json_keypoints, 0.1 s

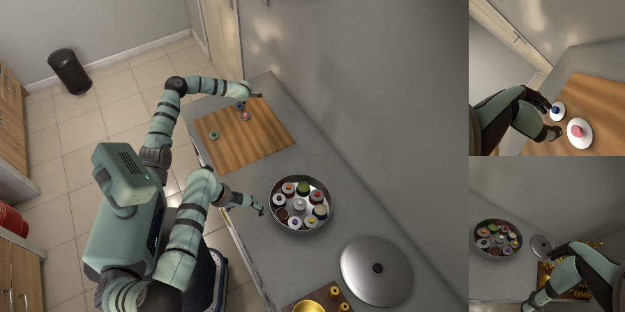R 404 21 367, 0 0 -100, 100 0 0, 81, tips 13 -10 103, 18 89 104, 3 90 105. L 336 719 93, 0 -1 -100, 28 -96 0, 34, tips 12 -16 105, 18 -63 105, 3 -63 105. Base. Camera 489 -365 1232, -12 55 -82, 99 8 -9
{"right": {"points": [404.4, 21.8, 487.5, 353.9, 21.3, 367.6, 454.5, 21.5, 367.4], "thumb": [12.6, -10.3, 103.3], "index": [17.8, 89.0, 104.3], "middle": [3.4, 89.6, 105.3]}, "left": {"points": [335.9, 719.5, 213.4, 343.4, 692.8, 93.6, 328.0, 744.9, 93.3], "thumb": [12.3, -16.0, 104.7], "index": [17.8, -62.8, 105.2], "middle": [3.0, -63.1, 104.8]}, "base": [0.0, 0.0, 0.000]}

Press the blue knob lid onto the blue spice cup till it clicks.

{"right": {"points": [404.2, 21.9, 487.5, 353.7, 21.4, 367.6, 454.3, 21.6, 367.4]}, "left": {"points": [317.2, 754.1, 196.9, 326.9, 729.3, 76.7, 307.4, 780.1, 77.0], "thumb": [12.4, -16.0, 104.7], "index": [17.8, -63.0, 105.1]}, "base": [0.0, 0.2, 0.000]}
